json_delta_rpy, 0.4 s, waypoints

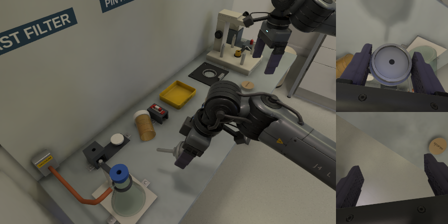R 463 28 1045, -1 6 -100, 86 -51 -4, 94. L 380 431 956, 21 26 -94, -55 82 11, 60. Base. Camera 143 650 1456, 57 -40 -72, -58 -81 -1

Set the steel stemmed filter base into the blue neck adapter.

{"right": {"position": {"x": 0.2, "y": -0.1, "z": 0.1}}, "left": {"position": {"x": 3.9, "y": 18.3, "z": 32.5}, "rotation": {"roll": 6.9, "pitch": 3.5, "yaw": -24.5}, "grip": 0.54}}
